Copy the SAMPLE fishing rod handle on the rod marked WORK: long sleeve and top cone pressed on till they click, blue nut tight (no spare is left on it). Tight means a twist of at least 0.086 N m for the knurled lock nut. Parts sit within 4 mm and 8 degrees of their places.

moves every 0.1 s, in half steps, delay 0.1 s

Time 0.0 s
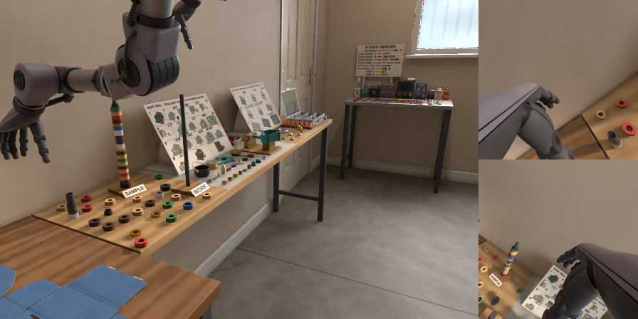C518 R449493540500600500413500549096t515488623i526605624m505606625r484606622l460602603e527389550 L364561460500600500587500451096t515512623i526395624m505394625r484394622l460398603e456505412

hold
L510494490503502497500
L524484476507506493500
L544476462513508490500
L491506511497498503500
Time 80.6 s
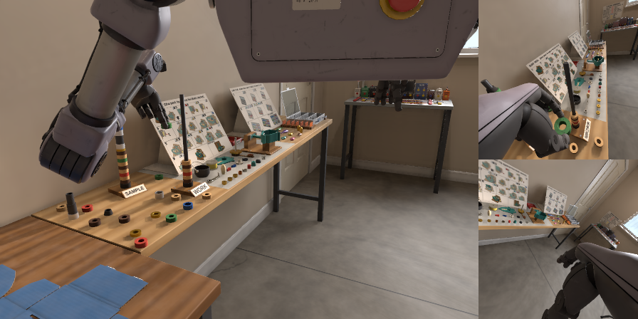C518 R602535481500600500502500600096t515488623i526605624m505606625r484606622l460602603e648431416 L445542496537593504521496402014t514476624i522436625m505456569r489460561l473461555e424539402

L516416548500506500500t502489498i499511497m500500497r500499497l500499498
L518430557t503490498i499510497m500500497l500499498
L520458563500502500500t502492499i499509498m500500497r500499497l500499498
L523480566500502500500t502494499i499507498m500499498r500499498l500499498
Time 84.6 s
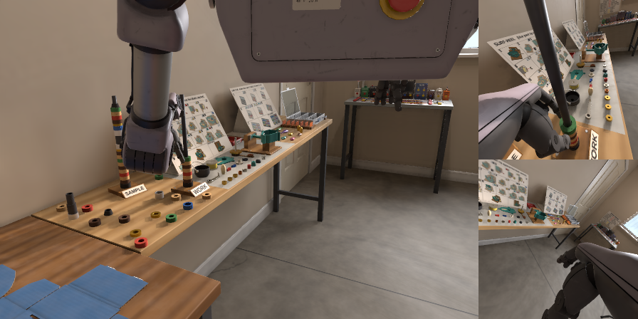C518 R602535481500600500502500600096t515488623i526605624m505606625r484606622l460602603e648431416 L448582519537593504521496402018t515478624i522434626m505456567r488459559l472461553e450547413

L465516437500474500500t500507500i501491500m500500504r500501504l500501504
L479516427500470500500t500510500i501489500m500500505r500501505l500501504
L502516429500470500500t500509500i501490500m500500505r500501505l500501504
L524518439500476500500
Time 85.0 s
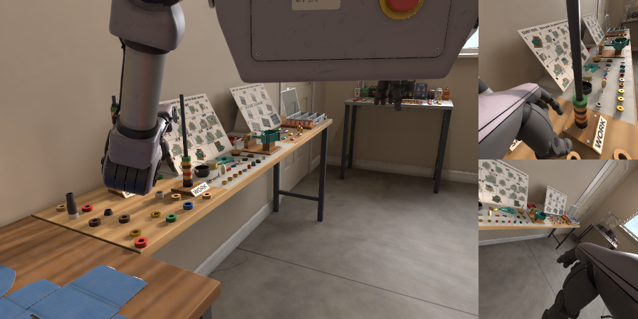C518 R602535481500600500502500600096t515488623i526605624m505606625r484606622l460602603e648431416 L443586505535593512541496409033t515487624i523422626m505456572r489460564l473462558e448552397

L550522457500482500500t500501500m500500502r500500502
L569528472500490500500l500500501
L582532489500496500500i500499500m500500501
L582532502
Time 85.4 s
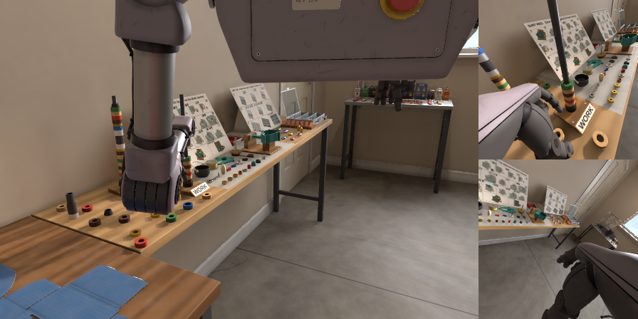C518 R602535481500600500502500600096t515488623i526605624m505606625r484606622l460602603e648431416 L456591498534593515549496413035t515488624i524420626m505456574r489460566l473462559e463556389

L571528509
L557524509
L538524508
L524522505
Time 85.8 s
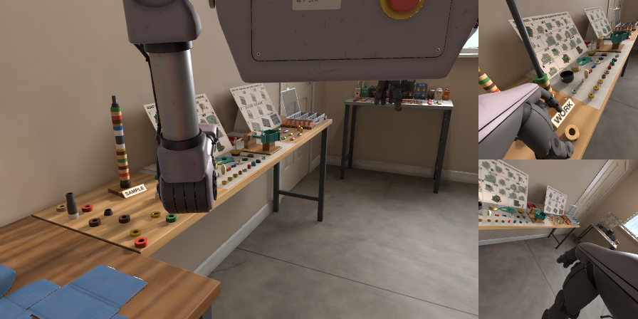C518 R602535481500600500502500600096t515488623i526605624m505606625r484606622l460602603e648431416 L469597500534593515549496413035t515488624i524419626m505456574r489460566l473462560e476557390

L511518503
L502514499
L499512498
L500508500
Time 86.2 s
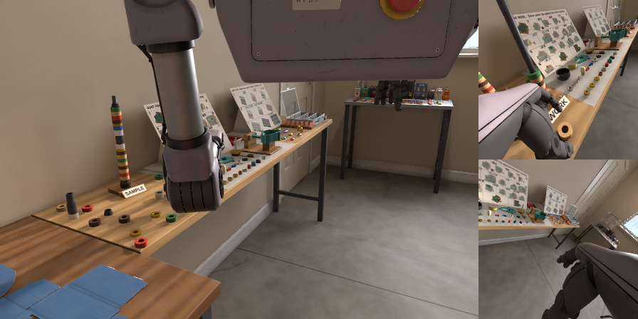C518 R602535481500600500502500600096t515488623i526605624m505606625r484606622l460602603e648431416 L470600500534593515549496413035t515488624i524419626m505456574r489460566l473462560e478556391

hold
hold
hold
L499510502t500499500i500502500
L499522504t500495500i500505500
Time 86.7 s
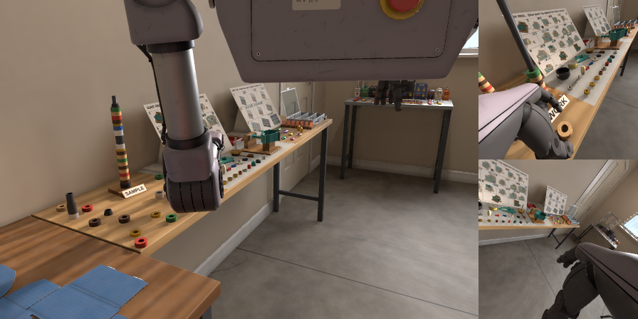C518 R602535481500600500502500600096t515488623i526605624m505606625r484606622l460602603e648431416 L470601500534593515549496413035t515488624i524419626m505456574r489460566l473462560e477556391

L499528504t500492500i499509500
L499530504t500489500i499510500
L499524502t500490500
L499514502t500492500i500505500
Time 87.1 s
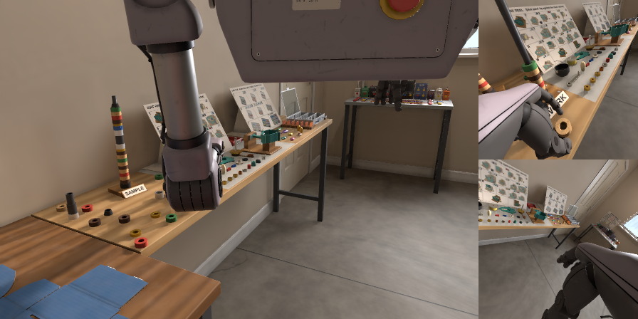C518 R602535481500600500502500600096t515488623i526605624m505606625r484606622l460602603e648431416 L470607501534593515549496413022t515479624i523429626m505456574r489460566l473462560e477556392

L500506500t500498500i500504500
Lt500501500i500502500
Lt500496499i499506499m500500499r500500499l500500499
Lt500491498i499510497m500500497r500500497l500500497
L500500500t500489498i499512497
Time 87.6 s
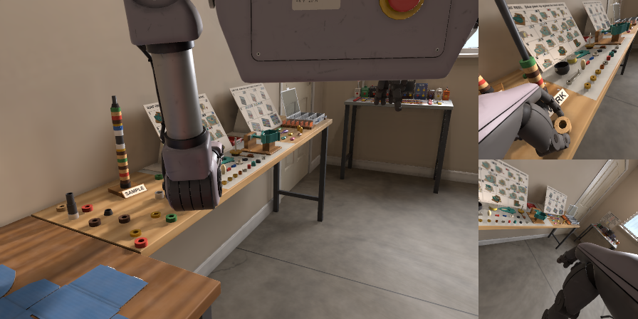C518 R602535481500600500502500600096t515488623i526605624m505606625r484606622l460602603e648431416 L470608501534593515549496413016t515475624i522434626m505456574r489460565l473462559e477556392

L500492500t500489498i499510497m500500497r500500497
L500480500500502500500t501490498i499508498m500500497r500500497l500500498
L500460500500506500500t502494499i500505499m500500497l500500498
L498440501500508500500t503496499i500503499m500500497r500500497l500500498
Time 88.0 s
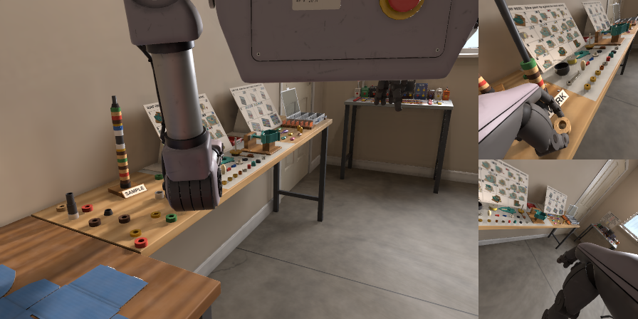C518 R602535481500600500502500600096t515488623i526605624m505606625r484606622l460602603e648431416 L470605501534593514548496412014t514474624i522435625m505456569r489460561l473462556e477556392

L499418502500512500500t502496499m500500497r500499498l500499498
L499404502500518500500m500500499
L499394504500522500500t500494499i499506499m500500499
L499392504499524498500t500492499i499508498m500500499r500499499l500499499
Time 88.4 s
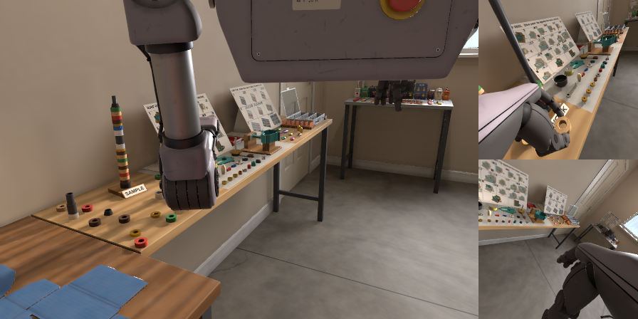C518 R602535481500600500502500600096t515488623i526605624m505606625r484606622l460602603e648431416 L470587501535593511539497408015t515475624i522434625m505456567r488459559l473461554e474556395

L499388504499524498500t501491499i499509498m500499498r500499498
L497390503498524501500t502490498i499510497m500499498l500499498
L499394502498520501500m500499498r500499498
L499392502499516498500t502492498i499508498m500500498
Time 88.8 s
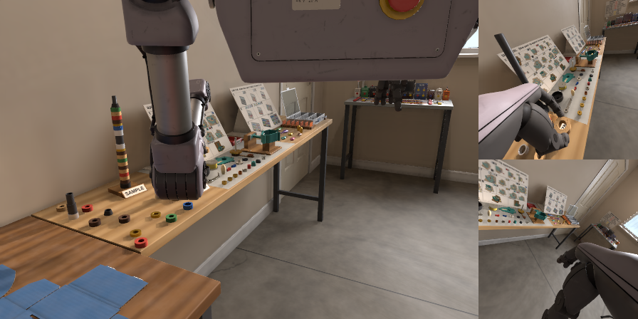C518 R602535481500600500502500600096t515488623i526605624m505606625r484606622l460602603e648431416 L470564502536593505523496403014t515474624i522434625m505455565r488458557l472460552e467553404

L499390502499510498500t502493498i500507498
L497390505
L493394510
L486404516t501490498i499509497
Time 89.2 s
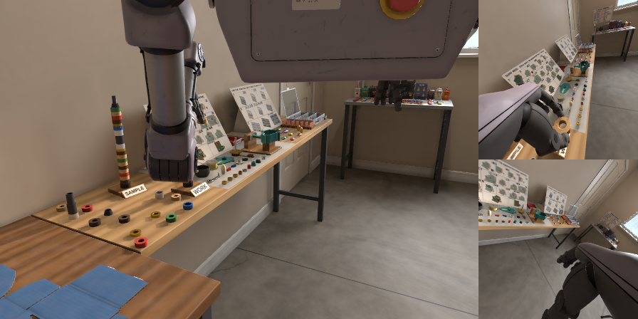C518 R602535481500600500502500600096t515488623i526605624m505606625r484606622l460602603e648431416 L470541502537593503517496402015t515475624i522434625m505455563r488457556l472460551e463547417

L473422529t501491499i499509498
L462444540t501494499i499505499
L452466551t502496499i500504499m500500502r500500501l500500501
L447484555500502500500m500500503r500501502
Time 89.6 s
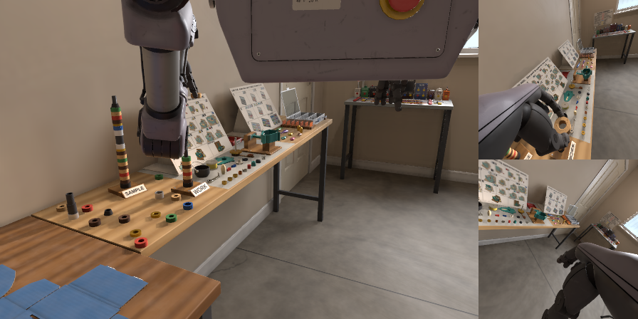C518 R602535481500600500502500600096t515488623i526605624m505606625r484606622l460602603e648431416 L463525509537593503517496402015t515474624i522434626m505455563r488457556l472460551e454538429

L454498549r500501503l500501502
L462504540t501494499i500506499r500501502
L475506528t500492498i499507498r500499500
L486506516t500491498i499509498m500500498r500499498l500499499
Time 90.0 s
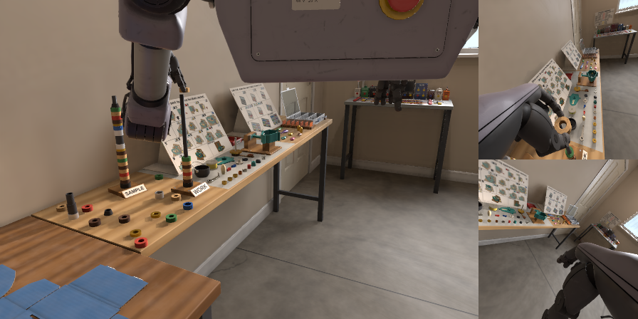C518 R602535481500600500502500600096t515488623i526605624m505606625r484606622l460602603e648431416 L454525519538593502516495401015t516475624i522434626m505455566r488458559l473461553e448532433

L493504506t501492499i500507498l500499498
Lt502496500i500504499m500500499l500499499
L500500500m500500501r500501501
Ll500501501
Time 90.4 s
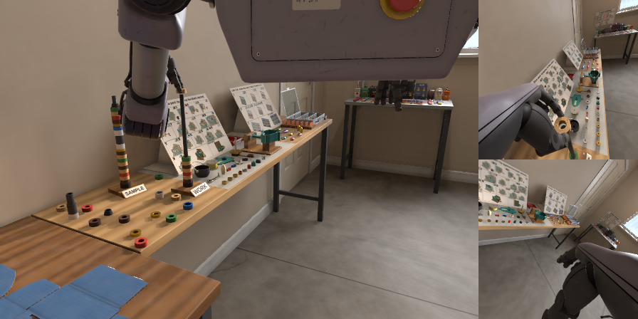C518 R602535481500600500502500600096t515488623i526605624m505606625r484606622l460602603e648431416 L453526521537593502516496401015t515475624i522434625m505455564r488457557l472460552e447532433

Lt501495499m500501502r500501502
L500502500
L502506499
L502510499
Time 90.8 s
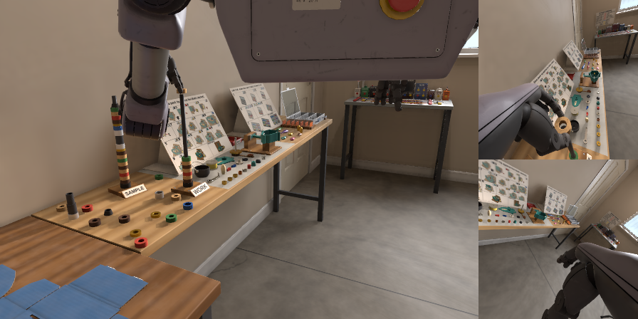C518 R602535481500600500502500600096t515488623i526605624m505606625r484606622l460602603e648431416 L453526521537593502516496401015t516475624i522434625m505456566r488459559l473461553e447532433

L500516500
L500532500
L500552500
L500576500
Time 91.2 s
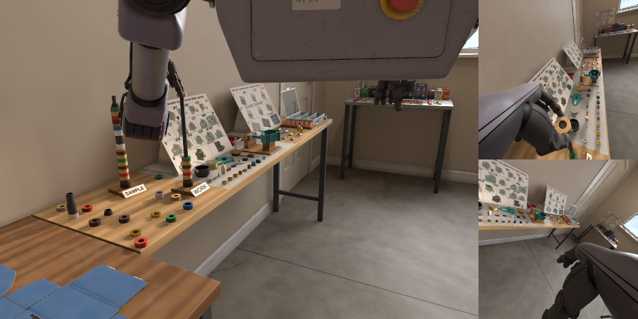C518 R602535481500600500502500600096t515488623i526605624m505606625r484606622l460602603e648431416 L453531521537593502516496401015t516475624i522434625m505456566r488459559l473461553e448535430

L500592500
L502602499
L502602499t500494499i500505499l500500501
L500604500t500493499i499506499
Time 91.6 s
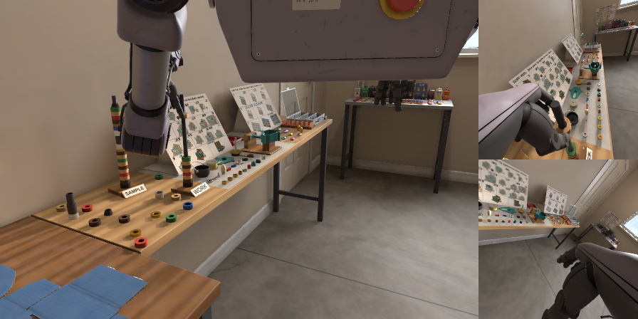C518 R602535481500600500502500600096t515488623i526605624m505606625r484606622l460602603e648431416 L453551521537593502516496401015t515475624i522434625m505456566r488459559l473461553e450542422

L500602500t501492498i500507498m500499499r500499499l500499500
L500594500t501491498i499508498m500499498r500499498l500499498
L500578500t501492498
L500558500t501491498i499508498m500500498r500499498
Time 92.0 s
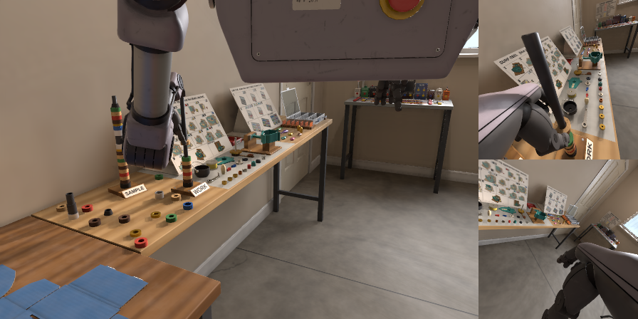C518 R602535481500600500502500600096t515488623i526605624m505606625r484606622l460602603e648431416 L453572521538593502516496401014t514474624i522434625m505455565r488458558l472460552e452545417

L500536500t502491498i499509498m500500498l500500499
L500516500t502493498i499507498
Lt502496499i500504499m500499500r500501500
Lt502497499m500500502r500501502l500500502
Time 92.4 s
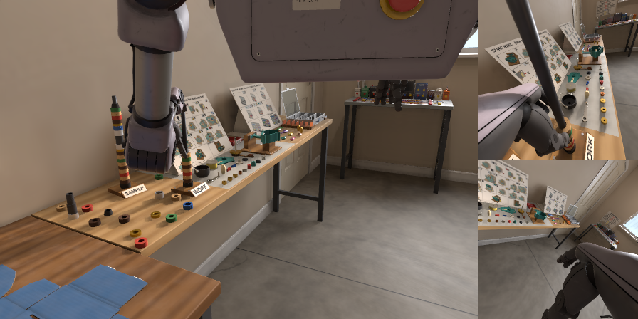C518 R602535481500600500502500600096t515488623i526605624m505606625r484606622l460602603e648431416 L453578521537593502516496401015t515474624i522434626m505455563r488457556l472460551e453546416

Lm500501503r500501503l500501502
L500500500i500503499m500501502r500501502
L498500501t500499500i500501500m500500499r500500499l500500499
L496500499t499500500i500499500m500499498r500499498l500499498
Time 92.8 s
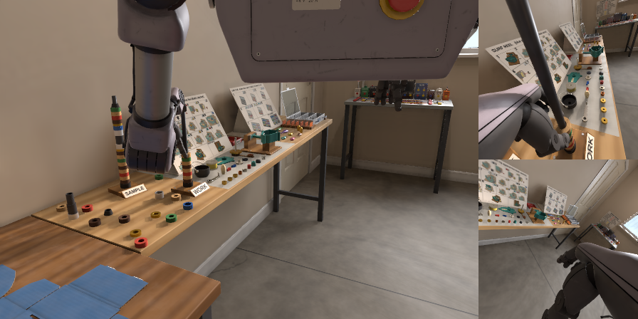C518 R602535481500600500502500600096t515488623i526605624m505606625r484606622l460602603e648431416 L453578521537593502516496401015t515475624i522434625m505456566r488458559l473461553e453546416

L487502499r500499498
L476508496t500501500i500499500
L457514487i500499500
L443520475t500504500i500496500m500501502r500501502l500501502
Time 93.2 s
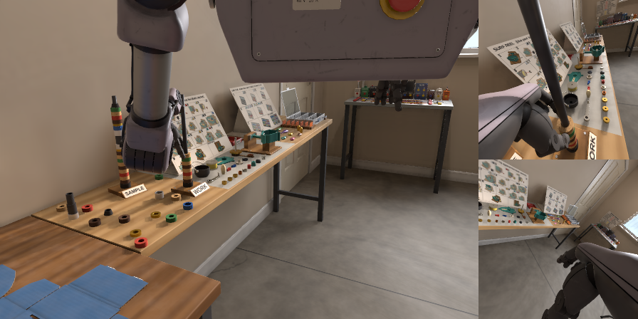C518 R602535481500600500502500600096t515488623i526605624m505606625r484606622l460602603e648431416 L449580520537593502516496401017t515476624i522432626m505455564r488457557l472460551e449545415

L435524454t500507500i501493500m500501505r500501505l500501504
L433526434t500510500i501490500m500501507r500502507l500501504
L439528418t500510500i501490500m500501507r500502506l500501505
L448524413t500506500m500500505r500501504l500501504
